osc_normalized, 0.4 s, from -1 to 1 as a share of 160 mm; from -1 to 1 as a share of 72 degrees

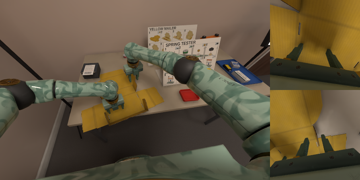R 594 -72 94, -1 -1 -100, 24 -97 1, 40. L 426 66 15, 1 0 -100, 24 -97 0, 75. Base. Head -9 53. Camera 132 -11 583, 60 -9 -80, -15 -99 0

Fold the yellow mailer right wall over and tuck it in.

[0.004, -0.005, -0.058, 0.000, 0.000, 0.000, 0.36, 0.000, 0.000, 0.013, 0.000, 0.000, 0.000, -0.38, 0.000, 0.000, 0.000, 0.000, 0.000]
